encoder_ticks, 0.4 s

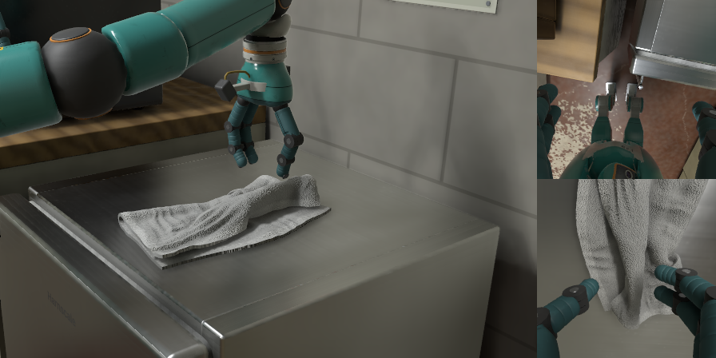R joints 122 66 -73 45 -88 101 99, 661 -401 942, 4 -1 -100, 3 100 -1, 54, tips 0 -36 146, 12 35 146, -12 35 147. L joints 151 42 -79 86 -58 100 -10, 438 -28 1057, 0 0 -100, 0 -100 0, 126, tips 0 75 145, 12 -74 147, -12 -74 147. Torso joints 337. Camera -43 -1039 1256, 70 63 -34, 68 -74 3
3441,2796,1213,2561,1052,3200,3173,54,0,-36,146,12,35,146,-12,35,147,3768,2524,1149,3025,1393,3181,1935,126,0,75,145,12,-74,147,-12,-74,147,337

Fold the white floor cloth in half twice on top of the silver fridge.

3418,2769,1218,2521,1049,3153,3145,44,0,-30,145,12,31,146,-12,30,146,3768,2523,1149,3025,1394,3181,1936,126,0,75,145,12,-74,147,-12,-74,147,337
